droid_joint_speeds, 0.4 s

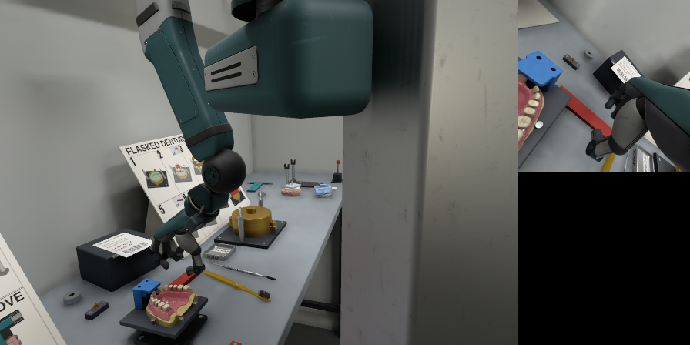R joints -42 75 128 -60 -2, 311 241 37, 2 -1 -100, 73 68 0, 28, tips 16 16 108, 16 74 108, 6 44 74. Torso joints 891. Base. Camera -308 299 364, 91 -35 -22, -37 -93 -4

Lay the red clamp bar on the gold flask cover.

[0.00, 0.04, -0.06, 0.02, 0.00, 0.75, 0.000, -0.002, -0.004, 0.000, -0.006, 0.000, -0.003, 0.000, 0.000, 0.000, 0.000, 0.000, 0.000]
